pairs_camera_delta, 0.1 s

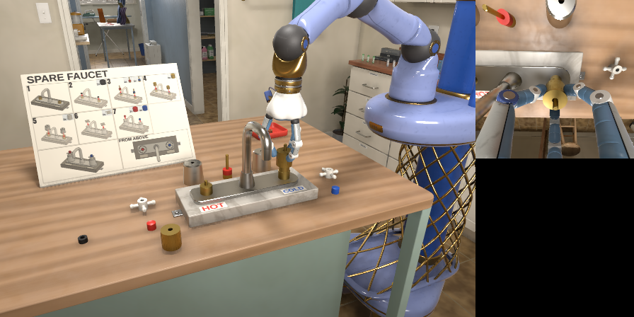R 112 -16 864, 0 91 41, 99 5 -11, 33, tips 0 -23 146, 21 13 146, -22 13 146. Base. Camera 1290, -1 -91 -41

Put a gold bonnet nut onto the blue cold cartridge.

position x=+0 y=+5 z=+2 grip=-15 thumb thumb_x=+0 thumb_y=+13 thumb_z=-5 index index_x=-15 index_y=-9 index_z=-7 middle middle_x=+17 middle_y=-9 middle_z=-8 | base forward=+0 left=+0 turn_left=+0.0
